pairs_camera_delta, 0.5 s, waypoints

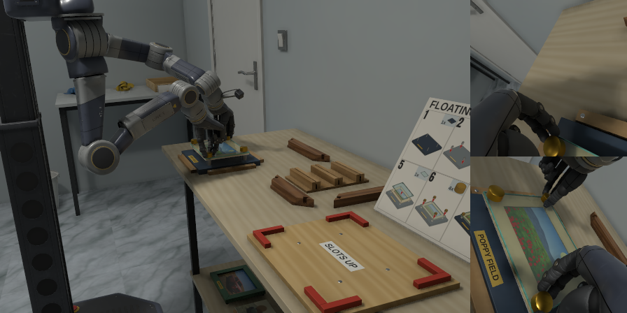R -87 -15 1476, 5 96 29, 56 -26 79, 20, tips 14 29 125, 24 65 126, 7 64 126, -10 40 66, -22 39 59. L -30 -77 1680, 4 96 29, -33 29 -90, 23, tips 15 -26 124, 24 -63 125, 6 -64 126, -10 -40 66, -21 -39 59. Base. Camera 463, -5 -96 -28

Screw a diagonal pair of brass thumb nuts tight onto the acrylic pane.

R: position x=-2 y=+2 z=+1 rotation rx=+1.4 ry=+24.7 rz=+7.6 grip=-19 thumb thumb_x=+4 thumb_y=+30 thumb_z=-13 index index_x=-3 index_y=-17 index_z=-6 middle middle_x=-2 middle_y=-13 middle_z=-7 ring ring_x=+0 ring_y=+0 ring_z=-5 little little_x=+1 little_y=+1 little_z=-3 | L: position x=-1 y=+1 z=-1 rotation rx=+1.5 ry=+29.8 rz=+8.4 grip=-19 thumb thumb_x=+1 thumb_y=-19 thumb_z=-5 index index_x=-1 index_y=+9 index_z=-3 middle middle_x=-1 middle_y=+11 middle_z=-4 ring ring_x=+0 ring_y=+0 ring_z=-4 little little_x=+1 little_y=-1 little_z=-4 | base forward=+0 left=+0 turn_left=+0.0
